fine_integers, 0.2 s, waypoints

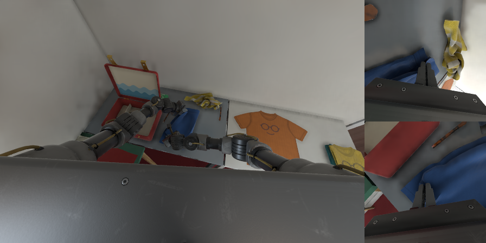R 421 118 25, 44 39 -81, 67 -75 0, 5. L 636 8 35, 36 -56 -74, 40 -63 67, 2. Base. Head 3 61. Camera 116 3 803, 48 3 -88, 5 -100 0
42059,11764,2524,-26091,-9963,-8497,460,63647,814,3546,23276,6768,2622,199,0,0,0,533,10659

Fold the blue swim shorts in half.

42046,12265,2410,-26084,-9963,-8493,646,63740,1221,3329,23288,6764,2622,0,-80,0,0,541,10656
